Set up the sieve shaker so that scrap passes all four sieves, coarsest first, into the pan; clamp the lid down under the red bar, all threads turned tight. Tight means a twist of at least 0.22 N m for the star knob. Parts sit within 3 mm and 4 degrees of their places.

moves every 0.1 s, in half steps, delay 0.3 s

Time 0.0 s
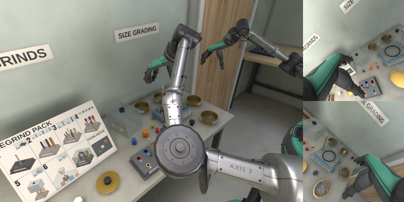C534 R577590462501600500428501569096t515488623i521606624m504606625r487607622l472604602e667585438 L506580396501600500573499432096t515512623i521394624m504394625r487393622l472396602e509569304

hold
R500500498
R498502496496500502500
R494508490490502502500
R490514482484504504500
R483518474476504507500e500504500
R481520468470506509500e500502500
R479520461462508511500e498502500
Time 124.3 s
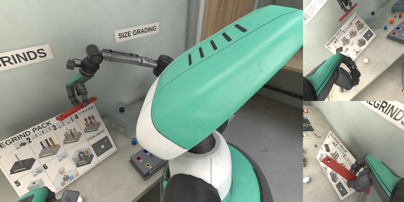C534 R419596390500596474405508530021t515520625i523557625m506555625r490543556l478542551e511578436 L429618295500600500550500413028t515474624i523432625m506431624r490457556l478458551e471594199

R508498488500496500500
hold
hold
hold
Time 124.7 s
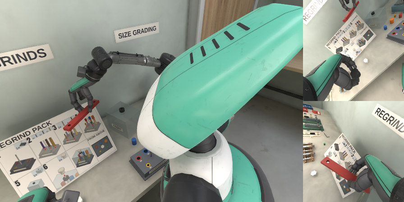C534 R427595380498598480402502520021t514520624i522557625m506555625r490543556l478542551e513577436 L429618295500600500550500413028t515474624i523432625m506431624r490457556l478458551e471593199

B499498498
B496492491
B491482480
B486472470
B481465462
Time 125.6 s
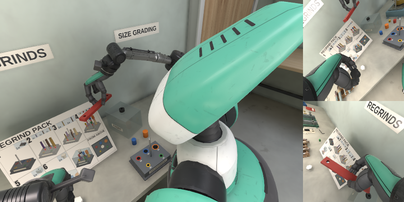C534 R440595395497598480404502526021t514520624i522557625m506555625r490543556l478542551e531577445 L435619311500600500543500410028t515474624i523432625m506431624r490457556l478458551e471593212

B479461457
B483467464
B487475472
B492484483
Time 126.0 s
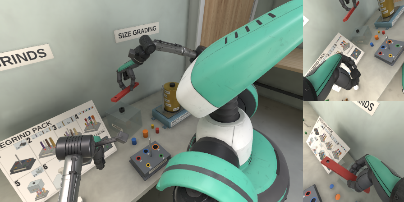C534 R471595425494598481409502541021t514520624i523556625m506555625r490543556l478542551e571577461 L453618342500600500529500404028t515474624i523432625m506431624r490457556l478458551e473593241

B496493492
B499493492
B498484484
B495471473
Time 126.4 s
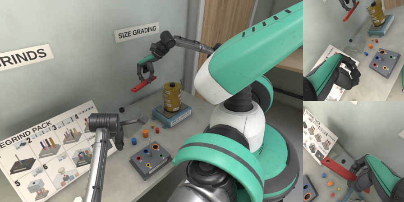C534 R487595436492598481412502547021t514520624i523556625m506555625r490543556l478542551e585577465 L463618355499600500522500402028t515474624i523432625m506431624r490457556l478458551e475593250

B493462463
B491454455
B490450451
B489449450
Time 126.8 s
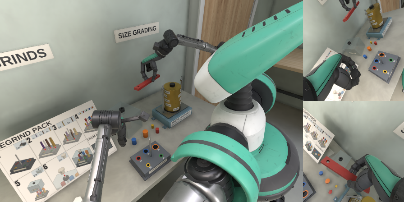C534 R492595442493598482414503551021t514520624i523556625m506555625r490543556l478542551e594577468 L466619362501600501518501402028t515474624i523432625m506431624r490457556l478458551e476593259

B490452451
B491456455
Rt503519496i499492497 B493462462
B495471472
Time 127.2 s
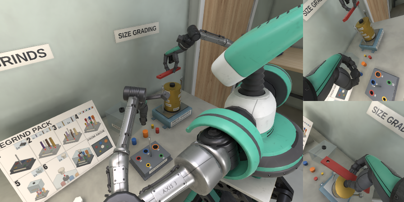C534 R524595467489598483421502562021t514520624i523556625m506555625r490543556l478542551e626577478 L487618392500600500504500400028t515474624i523432625m506431624r490457556l478458551e480593286

B497482483
hold
hold
hold
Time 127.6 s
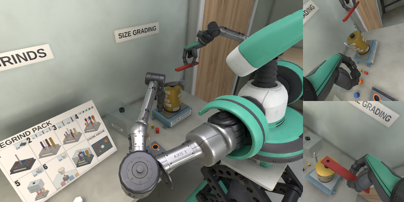C534 R551595483487598484429502570021t515520624i523557625m506555625r490543556l478542551e653577482 L505618412499600500493500400028t515474624i523432625m506431624r490457556l478458551e486593308

hold
hold
hold
hold
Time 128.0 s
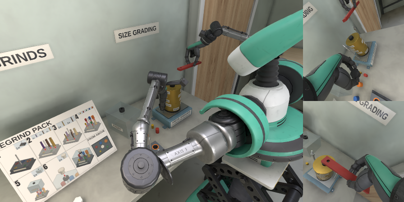C534 R552595484487598484430502571021t515520624i523557625m506555625r490543556l478542551e656577482 L506619413500600500492500400028t515474624i523432625m506431624r490457556l478458551e487593310

hold
R476502487
R451506477500500498500 Lt500485496m501505499
R429510468
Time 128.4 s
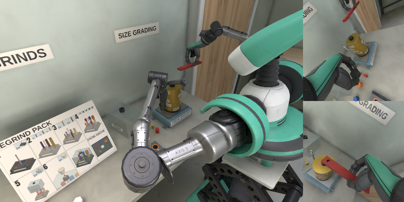C534 R553595484487598484430502571021t515520624i523557625m506555625r490543556l478542551e656577482 L507618414500600500492500400028t515474624i523432625m506431624r490457556l478458551e487593310

R417512464502500498500
R415514462502500498500e418484500
R419516464502500498500e420482494
R431520480
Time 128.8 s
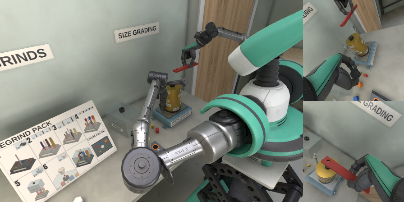C534 R544596480488598484430503571021t515520624i523557625m506555625r490543556l478542551e647575483 L507618414500600500492500400028t514474624i524432625m506430625r490457556l478458551e487593310

R444524495500500500500 Lt503485497m499507498
R460526511
R474522517
R488514514
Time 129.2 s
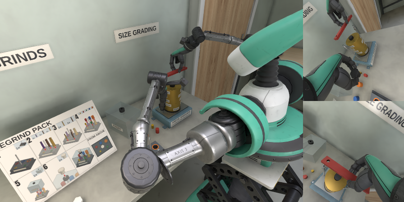C534 R528600474490598486430503571021t515520624i523557625m506555625r490543556l478542551e631573483 L506618413500600500492500400028t514474624i524432625m507430625r490457556l478458551e487594310

R496504506
R500500500
hold
hold
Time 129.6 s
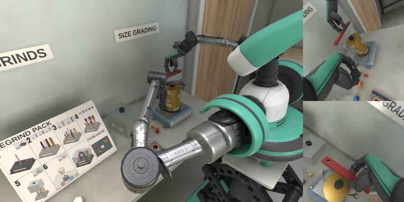C534 R521604477491598485430504571021t515520624i523557625m506555625r490543556l478542551e626575482 L506618414500600500492500400028t515474624i524432625m506430625r490457556l478458551e487594310

hold
hold
R510500490
R519504480500500498500
R523506473500500496500
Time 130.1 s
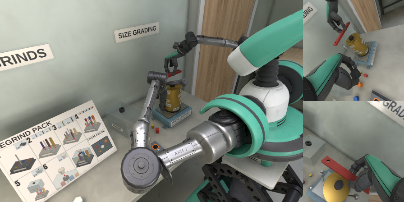C534 R521605477490598485430504571021t515520624i523557625m506555625r490543556l478542551e626575483 L506618414500600500492500400028t515474624i524432625m506430625r490457556l478458551e487594310

R519506476
R512508484500500498500
R506512492
R504512498
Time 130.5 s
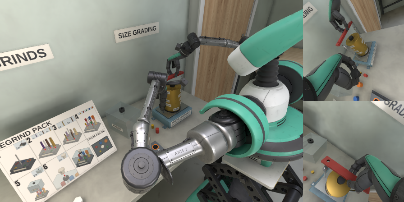C534 R525606472492599485430505571021t515520624i523557625m506555625r490543556l478542551e628575483 L506618413500600500492500400028t515474624i524432625m506430625r490457556l478458551e487594310

R502508500
R498504502
Rt501519496
hold
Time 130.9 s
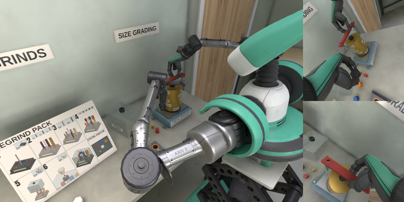C534 R526608471492599486430505571021t515520624i523557625m506555625r490543556l478542551e628576483 L506618414500600500492500400028t515474624i524432625m506430625r490457556l478458551e487594310

R502500498
R504500496
R506500496
R502500498
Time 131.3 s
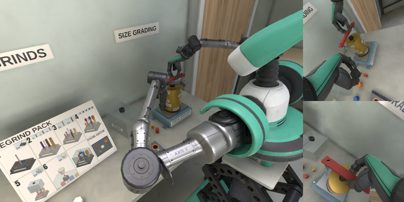C534 R526609471492599485430505571021t515520625i523557625m506555625r490543556l478542551e628576483 L506618413500600500492500400028t515474624i524432625m506430625r490457556l478458551e487594310

R498500502
R498502502
R500502502
R500502500
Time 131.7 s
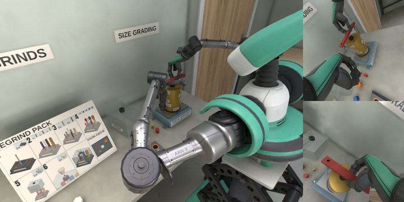C534 R526609471492599485430505571021t515520624i523557625m506555625r490543556l478542551e629576483 L506618414500600500492500400028t515474624i524432625m506430625r490457556l478458551e487594310

hold
hold
hold
hold
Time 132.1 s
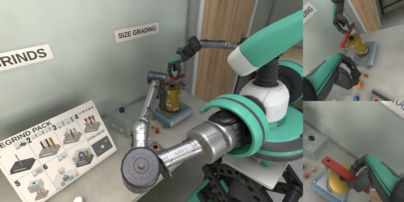C534 R526610471492599485430505571021t515520624i523557625m506555625r490543556l478542551e628577483 L506618414500600500492500400028t515474624i524432625m506430625r490457556l478458551e487594310

R502506500
R502514500e502500500
R500520500e502500500
R500518500
hold
R500504500
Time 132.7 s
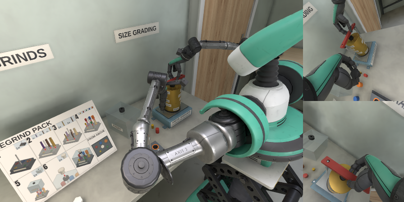C534 R526612471492599485430505571021t515520624i523557625m506555625r490543556l478542551e629577484 L506618414500600500492500400028t515474624i524432625m506430625r490457556l478458551e487593310

hold
hold
Rt501515497i499494498m500495498
Rt500505499i500498499m500498499
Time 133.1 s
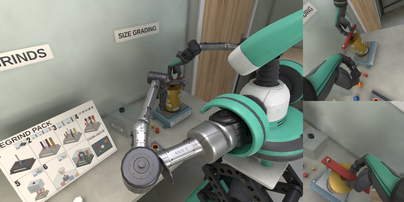C534 R526614471492599485430505571021t515520625i523557625m506555625r490543556l478542551e629577484 L506619414500600500492500400028t515474624i524432625m506430625r490457556l478458551e487593310

R500496500t500499500i500501500m500501500
R500492500t500499500i500501500m500501500
R502474498t500498500i500502500m500502500
R502456498t500498500i500503500m500502500
R502448500t500495500i500508500m500507500r500499501l500499501
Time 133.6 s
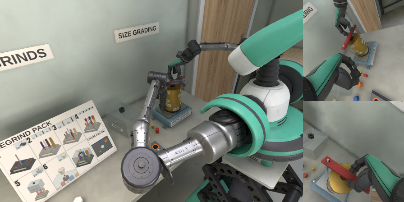C534 R526614471492599485430505571023t515518624i524558625m506556625r490543556l478542551e629577484 L506618414500600500492500400028t515474624i524432625m506430625r490457556l478458551e487593310

R500452500t500492500i500516500m500518500r500499502
R500470500t500490500i500519501m500522500r500498506l501498505
Rt500494500i500515500r500499504l501499504
Rt500499500r500497505l501499506
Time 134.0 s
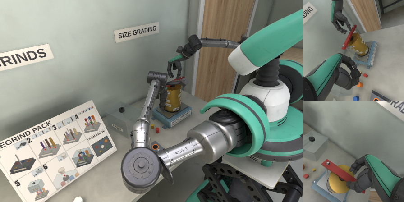C534 R526607471492599485430505571029t515516625i524561625m506559625r490543556l478542551e628575483 L506618413500600500492500400028t515474624i524432625m506430625r490457556l478458551e487593310

Rt500503500r500498504
Rt500504500i500501500l500499504
Rt500504500r500500502l500500502
R502488512502498500500t500506500i500497500m500497500r500501502l500500501
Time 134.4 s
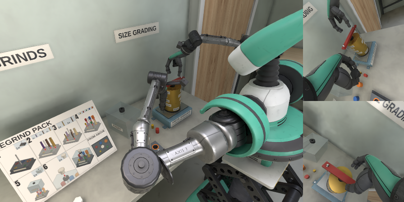C534 R526603471492599485430505571057t515508625i524580625m506580625r490541561l479540556e628573483 L506618413500600500492500400028t515474624i524432625m506430625r490457556l478458551e487593310

R503468538504496498500t500501500i500499500m500499500
R504470566504494498500t500506499i500497500m500496499r500501500
R504496586504494498500t500502500m500498500r500500501
R506534592504492498500t500505500i500498500m500497500r500501500e518518508
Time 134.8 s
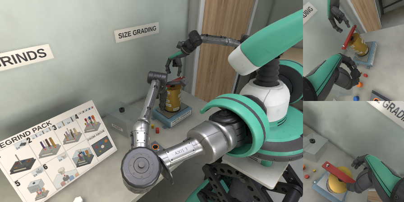C534 R526602472492599486429505571053t515513625i524580625m506580625r490539565l478539559e628573483 L506618413500600500492500400028t515474624i524432625m506430625r490457556l478458551e487593310

R506564588506492498500t501510499i500494500m500495499r500501498l500500498
R506584580506492500500t500499500i500499500m500501500r500500501l501500500
R504590576506494500500t500497500i500501500m500502500r500500501
R504590576506494498500l500500501
